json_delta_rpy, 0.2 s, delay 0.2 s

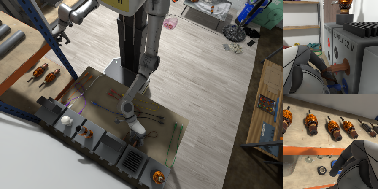R 327 -329 847, 12 17 -98, 82 -57 0, 13, tips 16 30 122, 18 72 124, 7 47 80, -11 44 71. L 666 482 831, 59 19 -78, 4 -98 -20, 0, tips 18 -40 123, 21 -61 124, 7 -49 67, -11 -47 60. Base. Camera 739 484 1720, -38 -13 -92, -49 87 8

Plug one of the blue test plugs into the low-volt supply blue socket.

{"left": {"thumb": {"thumb_x": 0.9, "thumb_y": 0.3, "thumb_z": 0.2}}}
